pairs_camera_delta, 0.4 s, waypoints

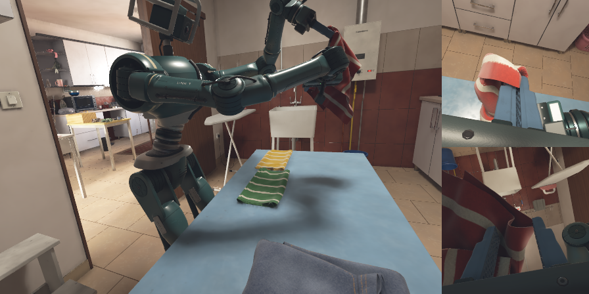R 338 -218 800, 15 7 99, -99 3 14, 40. L 375 -390 754, 77 62 -16, -40 27 -87, 2. Base. Camera 1172, -8 -96 -25

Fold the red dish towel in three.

R: position x=+1 y=+1 z=+7 rotation rx=+0.0 ry=+0.1 rz=+0.1 | L: position x=+0 y=+0 z=+0 grip=-2 | base forward=+0 left=+0 turn_left=+0.0
